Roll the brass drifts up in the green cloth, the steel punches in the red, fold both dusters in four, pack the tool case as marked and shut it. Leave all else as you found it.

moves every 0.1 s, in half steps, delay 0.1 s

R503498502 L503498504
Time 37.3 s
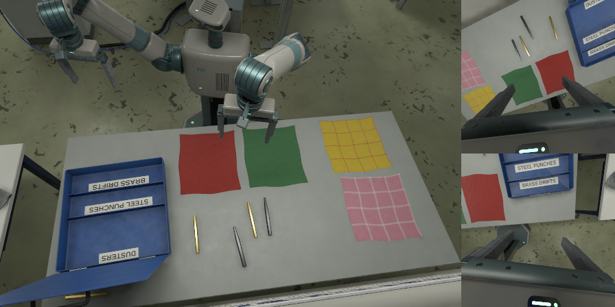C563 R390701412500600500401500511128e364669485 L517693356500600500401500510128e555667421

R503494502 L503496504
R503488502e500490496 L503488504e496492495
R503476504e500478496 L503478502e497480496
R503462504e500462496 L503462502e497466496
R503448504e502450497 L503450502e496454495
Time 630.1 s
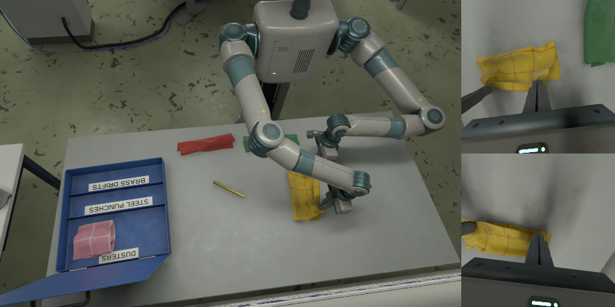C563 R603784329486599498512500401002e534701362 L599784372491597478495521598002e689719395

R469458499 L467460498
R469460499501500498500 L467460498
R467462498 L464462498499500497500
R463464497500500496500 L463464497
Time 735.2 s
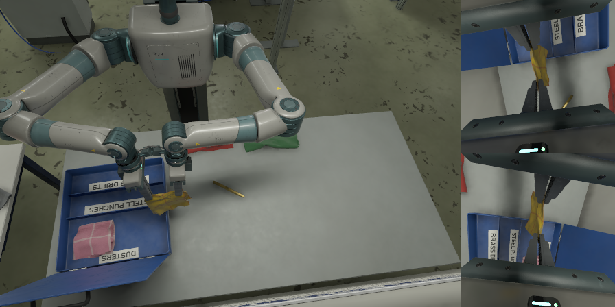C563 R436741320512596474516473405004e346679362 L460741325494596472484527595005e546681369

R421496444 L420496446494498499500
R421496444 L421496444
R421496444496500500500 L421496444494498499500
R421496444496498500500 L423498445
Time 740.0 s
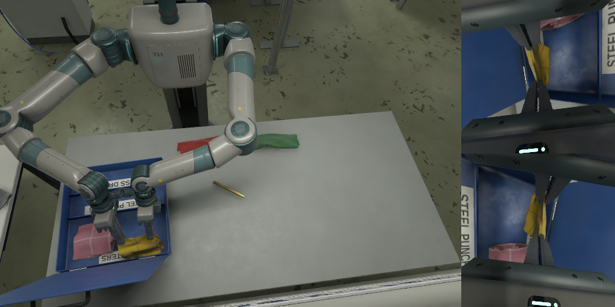C563 R412772291515587453517451415004e331701369 L437773296497586450483549585005e517700363

R495524538 L495524538
R496526537 L496524537
R494524536 L496524537
R495524534 L498524533
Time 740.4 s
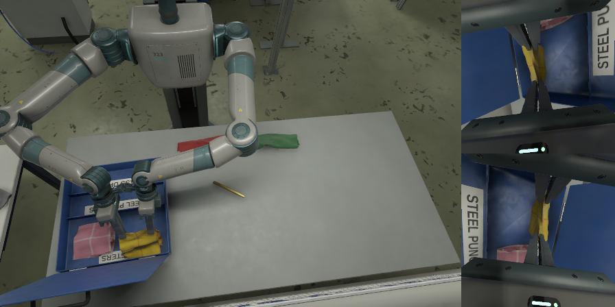C563 R411776297514586452517450415004e328704371 L436776301497586449483550585005e518703363

R495524534 L498526533e497514501
R496524532 L499526531e491514500
R496524532 L496524532e491510500
R495524529e491510509 L496524532e496514500
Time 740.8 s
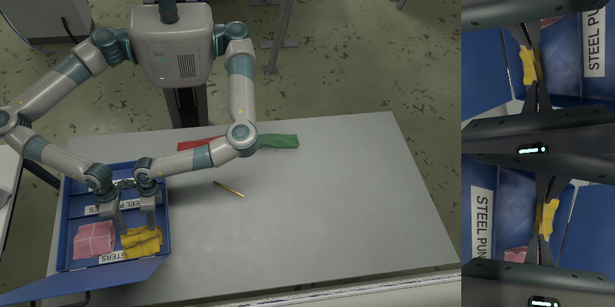C563 R410780302515586452517450415004e326706373 L435781306497586449483550585005e517704363

R495524529 L496524532
R497524530 L497524530
R497524530 L497524530
R496526532 L497524530
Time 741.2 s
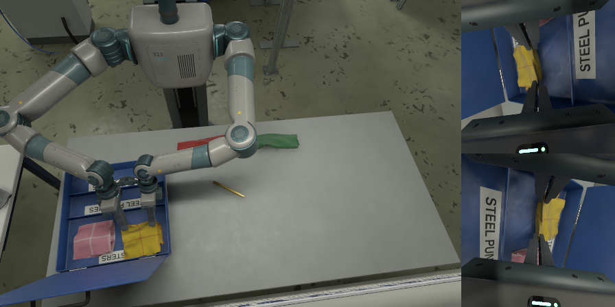C563 R409784306515586452517450415004e325707374 L434785310497586449483550585005e517707363

R496524532 L496524532
R495524529 L497524530
R495522529 L497524530
R497520526 L499520527
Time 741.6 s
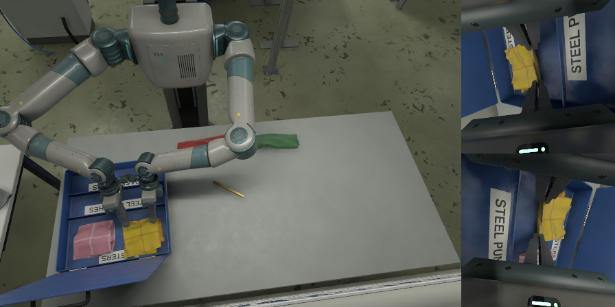C563 R409788310514586452517450415004e323710376 L433789315497586449483550585005e517709363

R497516521 L499516522
hold
hold
hold
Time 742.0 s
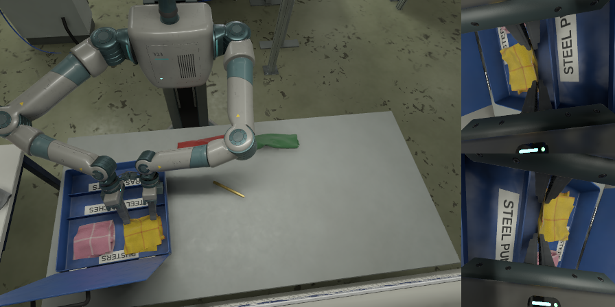C563 R408790313515586452517450415004e322711377 L433791317497586449483550585005e517711363

L503500504
hold
hold
R502496501500500500506 L502496501498500499505
R501494498498500499521 L504494497498500499521
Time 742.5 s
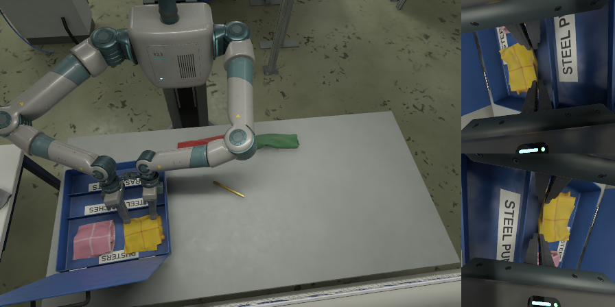C563 R408790313514586452517450415006e322711377 L433792318497586449483550585010e517711363

R503490495 L503490495
R503486495500500500503 L502490497
R503480499 L500480500
R502474508 L501472507500500500504
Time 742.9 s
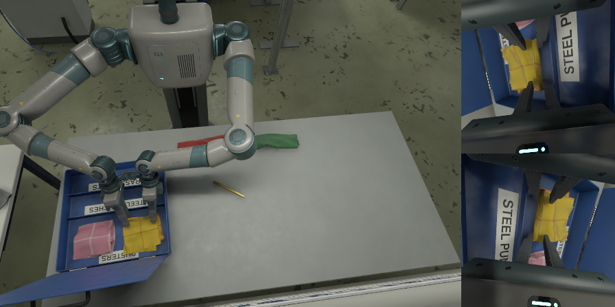C563 R408789312515586452517450415028e322710377 L433790317497586448483551585026e517710363

R500468516 L498468515
R498462520500500500503 L498464520502500501500
R497456526502500501500 L497456526503500502500
R495450529504500500500 L498448529506498501500
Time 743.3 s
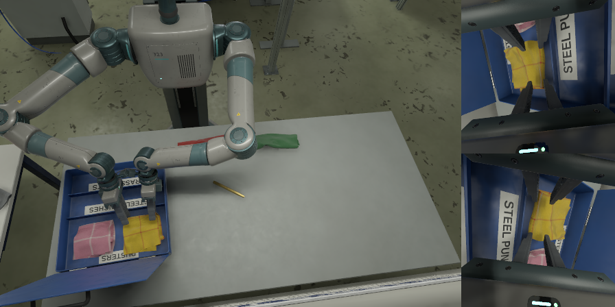C563 R408784314515586452517450415031e321708378 L433785319497586449483550585030e517707363

R496442532508500502500 L496442532508500502500e499458497
R496436532511500501500e494458503 L496438532509500500504e501456498
R498424533514500503500e496450500 L495424534513500501500
R498414536517500503504e500442500 L497412537518500501500e497466498
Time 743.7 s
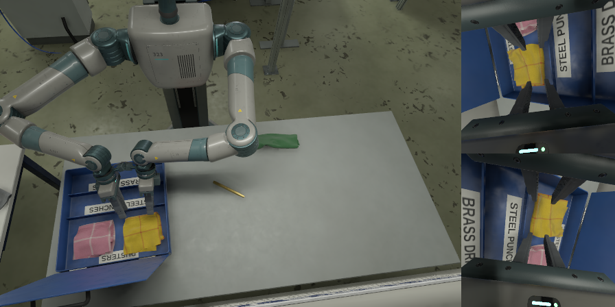C563 R407775319514589456517454413031e319702379 L432776323497588453483546587034e518701363

R508408539521500503500e499458497 L507406541521500503500e515446502
R522410542524500502500e524440481 L524408543526500503500
R553430545526500503500 L553428545523500504500
R583452549523500504500 L581450548523500504500
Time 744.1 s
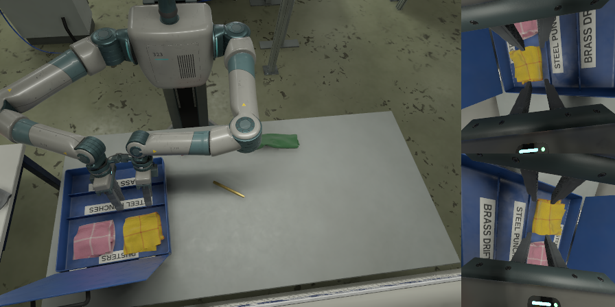C563 R409762324513593466517464408035e321694377 L434763329496593463482535592034e522693363

R605474550520500505500 L603472549519500504500
R615486548519500504500 L615486548520500502500
R618490547517500503500 L618490547518500501500
R618492547517500503500 L617492549518500501500
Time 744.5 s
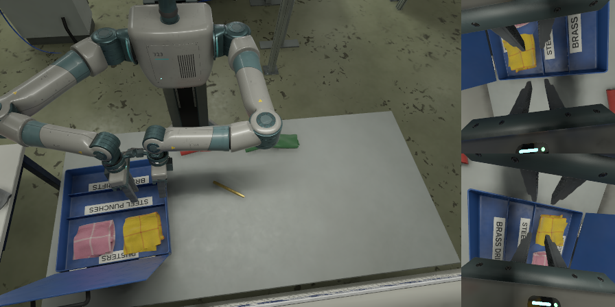C563 R425759331511596476518475405035e335690366 L450760336494596473482526595034e538691366

R617492549517500503500e611486441 L617492549518500501500
R620492548517500503500e614488444 L619492550517498503500
R620492548517500503500e620488450 L620492548519498504500
R618492547517500503500e614494456 L617492549517498503500
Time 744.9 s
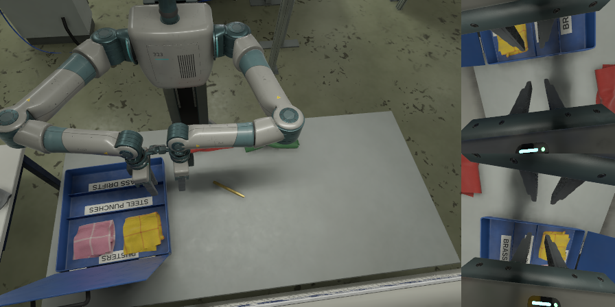C563 R443758338510598485518483403035e352688358 L468758343493598481481517597034e556692372

R601494540513498501500e599498466 L600494542515500502500
R578494532512500500500 L577494534512500500500
R547496522 L547494522
L523496513505500498500
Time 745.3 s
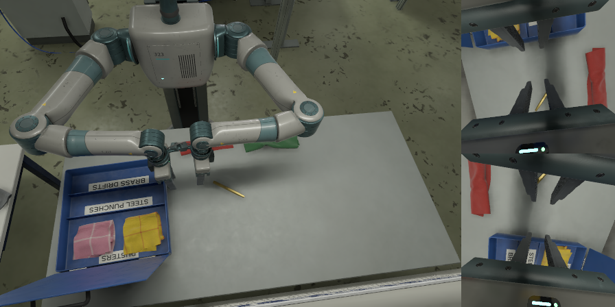C563 R457758343509599492518490402035e365687353 L481758348492599488481510598034e568692378

R508498507
hold
hold
hold
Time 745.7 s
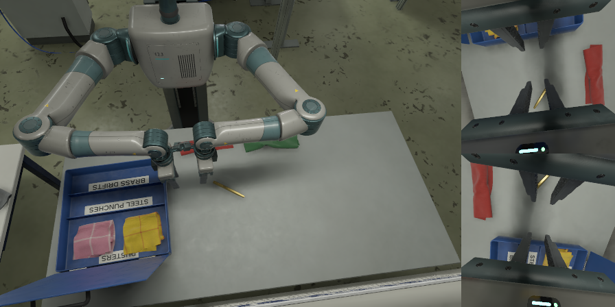C563 R458758344510599492518491402035e366687353 L482758349493599489481509598034e569692379

hold
hold
L497500501
hold
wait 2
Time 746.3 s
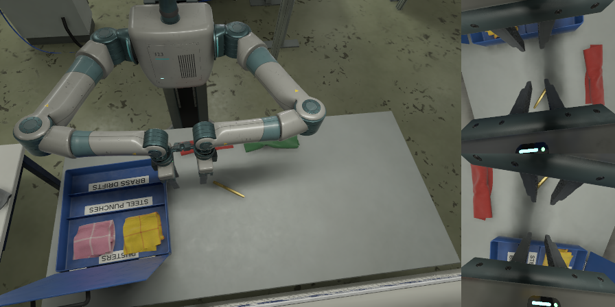C563 R458758344510599492518491402035e366687353 L482758348493599489481509598034e569692379

hold
R500500496500508500503 L504498505500502500500
R500502488500516500508 L509498505500504500503
R499504477499530497500 L516500509501508498500
R499504469500538496505 L520500509502510497500
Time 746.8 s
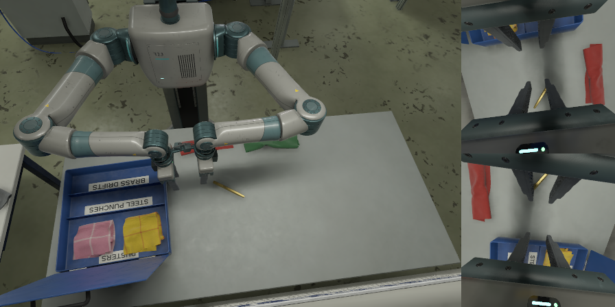C563 R458758342510599492512491401043e367688353 L483758349493599489483509598037e570692379

R499506465498546495500 L524500511504512497500
R498506462498548495505 L525500509504514497500
R498506462498550495500 L526500510504514497500
R498506462498550495505 L526502510502514497500
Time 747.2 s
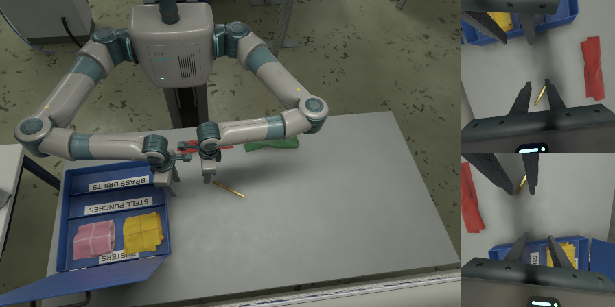C563 R458759336510599489487490401053e366689353 L487758350493599492490507599037e572693381

R498506462500550496500e505502498 L526502510502512497500
R499506461500550496505 L526502510502512497500e518498512
R499506461498550495500 L526500510502514497500e516498511
R499506461498550495505 L526500510504514497500e516498511
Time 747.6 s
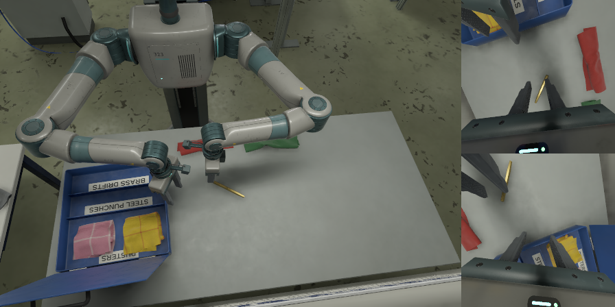C563 R457760330509599487462491408063e367689352 L491759351495600493496507600037e575692383

R498506462498550495500 L526500510504514497500e514498512
R498506462498550495505 L526502510504512497500
R498508462498550495500 L526502510502512497500
R497504460498550495505 L526500510502514497500
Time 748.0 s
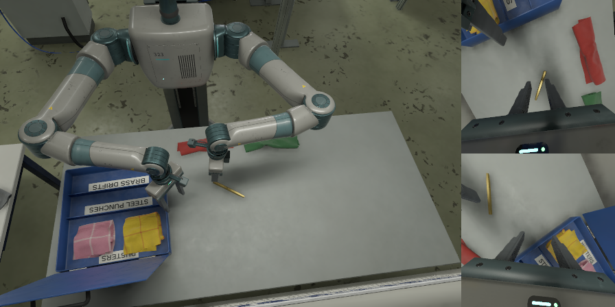C563 R457762324508598484439492421073e369690352 L495759352495600495503505600037e578692385

R498506462498550495500 L526500510503514495500
R496506461499552493505 L526500510503514495503
R498506462499550493500 L526500510502512497500
R496506461498550495505e516506495 L526500510504512497500
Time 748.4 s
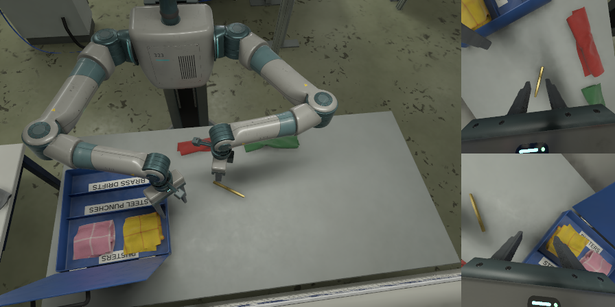C563 R457763318507598482420494440083e370692352 L499760353497600497511503599040e580692387

R498506462500550496500e521502496 L526500510504514497500
R498508462500550496506 L526502510504514497500
R497510464498550495500 L526502510502514497500
R497512464498548495500 L525502509502512497500
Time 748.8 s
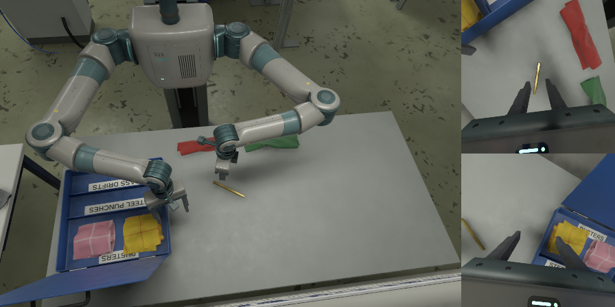C563 R457764312504598480407497463094e373692351 L504760355498600499518501598040e583692389

R499520461497540496500 L518500508502510497500
R503532458499528497500 L512500507
R505546455 L506498506501504498500
R506556457
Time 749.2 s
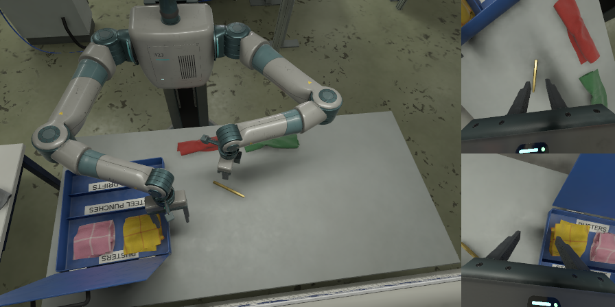C563 R457768305502598480402498481094e377696350 L506760355500600500522500598040e584692390

R506562464
R505564475 L499498502
R503562483e516538500
R500560491e513536501
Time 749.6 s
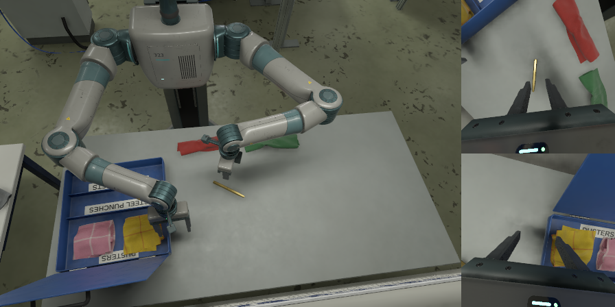C563 R458778300502598480402498481094e380702350 L506760355500600500523500597040e584692390

R500552496e511530501
R498542499e509528500
Re507516499
R499512502
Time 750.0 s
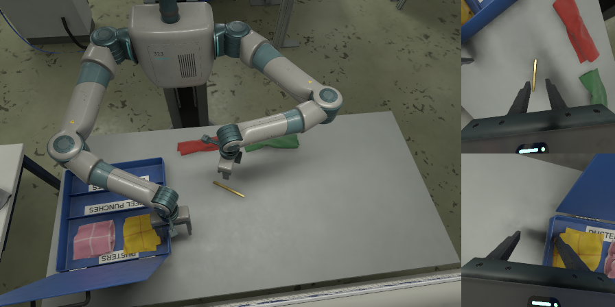C563 R458786299502598480402498481094e381705350 L506760355500600500523500597040e584692390

hold
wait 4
R496498503 L496498503
R495498502
hold
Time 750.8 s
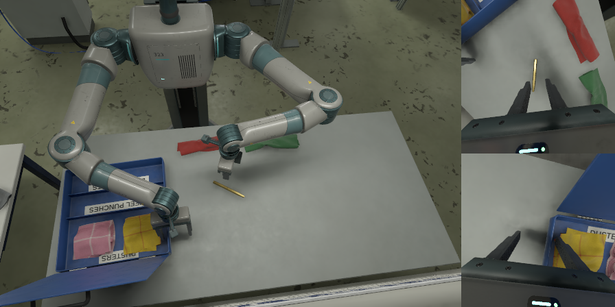C563 R458786299502598479402498481094e381706350 L506760355500600500522500597040e584692390

hold
hold
hold
R497508501
R495518502
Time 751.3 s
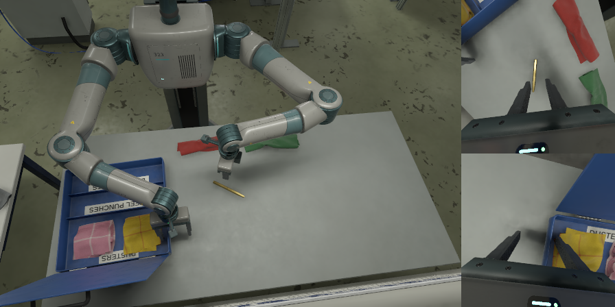C563 R458786299502598479402498481094e381706350 L506760356500600500523500597040e584692390

R493526501
R493528501
R491528500
R493528501
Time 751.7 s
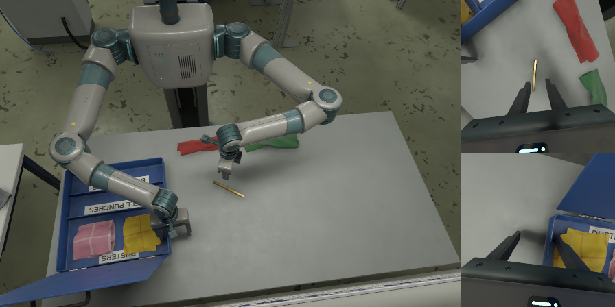C563 R457791299502598479402498481094e380708350 L506760355500600500523500597040e584692390

R493520501
hold
hold
R499500502
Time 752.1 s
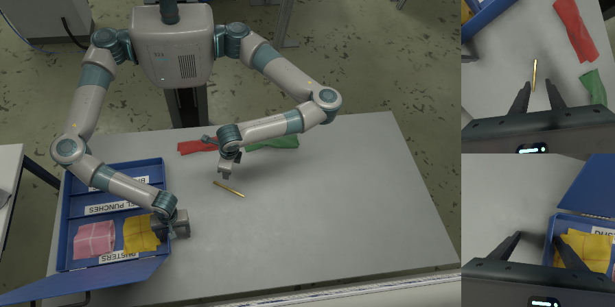C563 R456793299502598479402498481094e380710350 L506760356500600500523500597040e584692390

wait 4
R499502502
hold
hold
hold
R499502497
R498502495
R500500491
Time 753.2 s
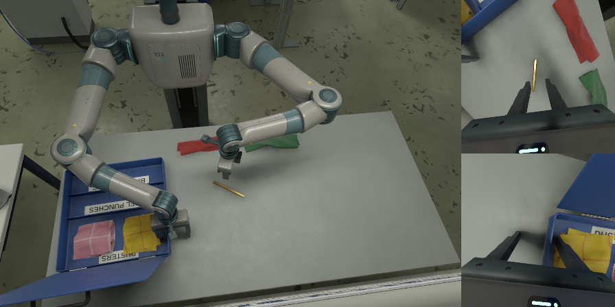C563 R456793298502598479402498481094e381710350 L506760356500600500523500597040e584692390

R500500488
R500500488
R500500488
R500498488
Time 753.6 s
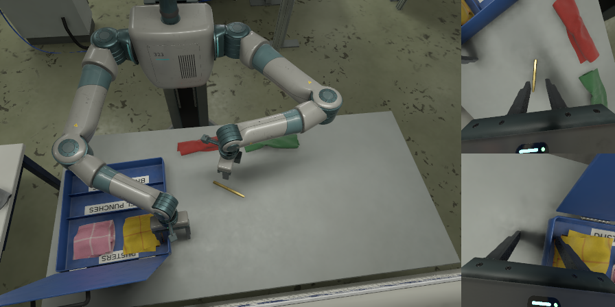C563 R457793297502598479402498481094e382710350 L506760356500600500523500597040e584692390

R500498488
hold
R498500495
hold
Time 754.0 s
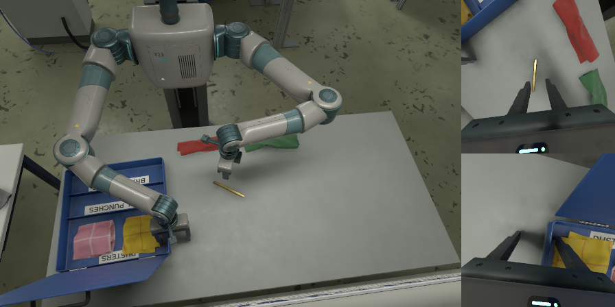C563 R457793295502598479402498481094e382711350 L506760355500600500523500597040e584692390

hold
R499500502
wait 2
R499494502
R499486502
R500476500499502497500
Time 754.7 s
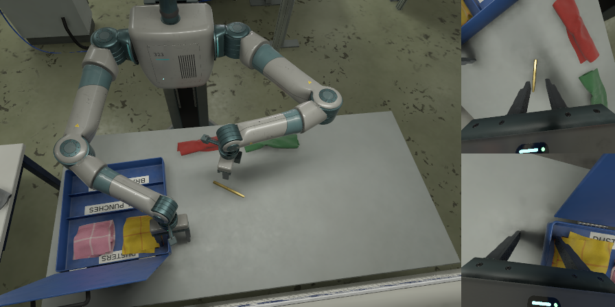C563 R457793295502598479402498481094e383710350 L506760355500600500523500597040e584692390

R498466499
R492464493
R484468487
R475476479
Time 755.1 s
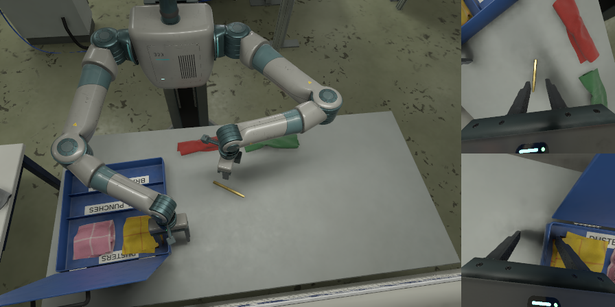C563 R456788294503598479402499482094e381708350 L506760356500600500523500597040e584692390

R469484474
R471490474
R475494479
hold
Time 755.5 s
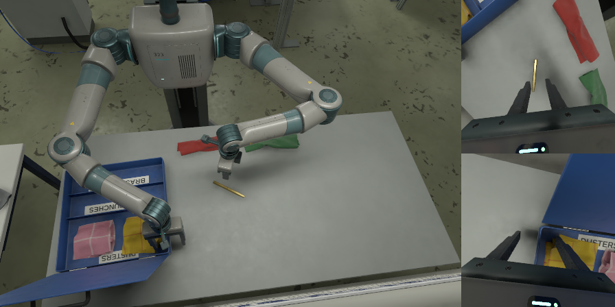C563 R452787290503598479402499482094e379708350 L506760355500600500523500597040e584692390

hold
R496498500
hold
hold
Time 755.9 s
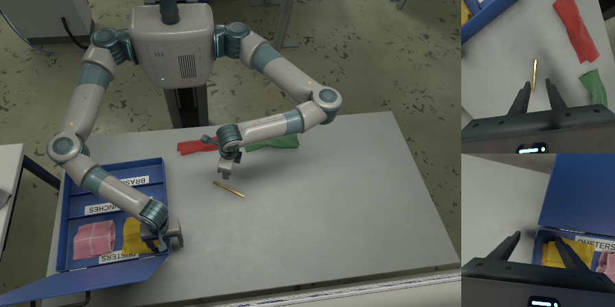C563 R451787289503598479402499482094e379708350 L506760355500600500523500597040e584692390

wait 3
R492506493
R484514487
R482522483
R484526487
R490528492e512516500
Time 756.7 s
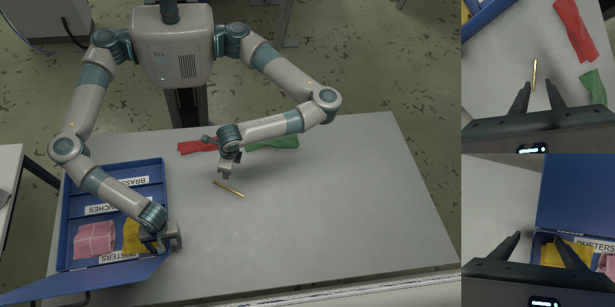C563 R449789287503598479402499482094e379709350 L506760355500600500523500597040e584692390

R495528497e514514499
R497520501 L499498502
hold
R501504503
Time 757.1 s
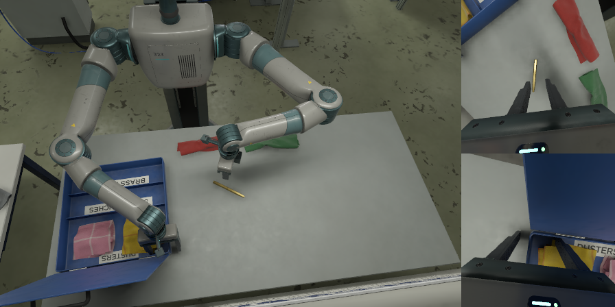C563 R448793286503598479402499482094e380711350 L506760355500600500523500597040e584692390

hold
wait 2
R499502502
R499504502
hold
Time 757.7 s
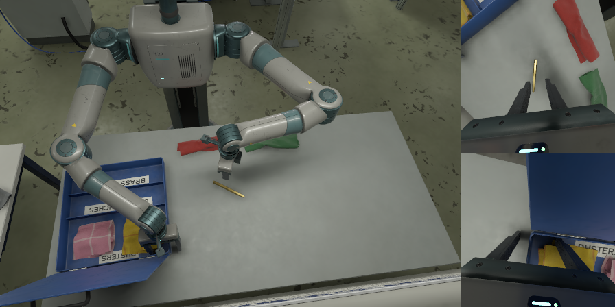C563 R448793286502598479402498482094e380711350 L506760355500600500523500597040e584692390

R501502503
R504502505
R508502507
R512502507
R514502508
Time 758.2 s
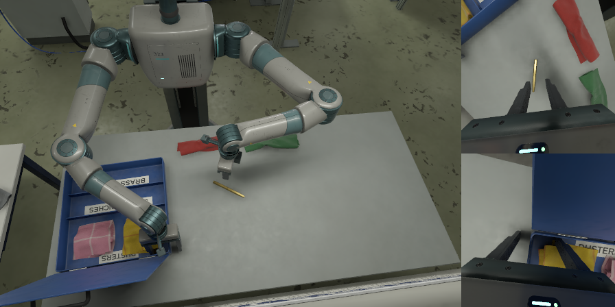C563 R449793286502598479402498482094e381711350 L506760355500600500523500597040e584692390

R516502509
R516502509
R515502511
R513502510
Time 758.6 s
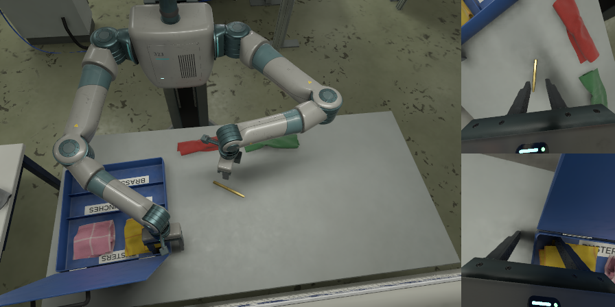C563 R452793287502598479402498482094e382711350 L506760355500600500523500597040e584692390

R513502510
R514502508
hold
hold
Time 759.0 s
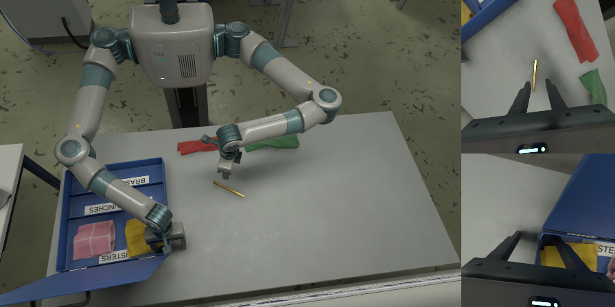C563 R454793288502598479402498482094e383711350 L506760355500600500523500597040e584692390

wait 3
R500496504
R500488504
R500476504502500497500
R500462504
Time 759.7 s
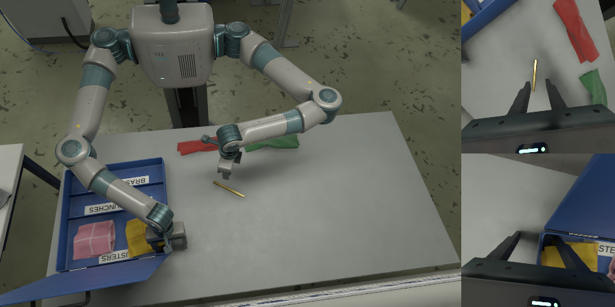C563 R454793288502598479402498482094e383711350 L506760355500600500523500597040e584692390

R499448511
R499438518
R497430526
R499424531
